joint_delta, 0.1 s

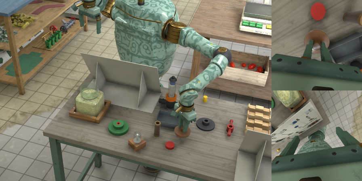R joints 143 29 -95 103 -91 119 -145, 400 -98 1173, 0 0 -100, 0 -100 0, 110. L joints 111 82 -112 91 118 -92 16, 440 537 871, 1 0 -100, -34 -94 0, 23. Torso joints 263. Base. Camera 1589 1124 2009, -64 -49 -59, -62 78 3

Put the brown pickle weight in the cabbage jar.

R500501500501500500500500 L541490531535545407590477 B500500500
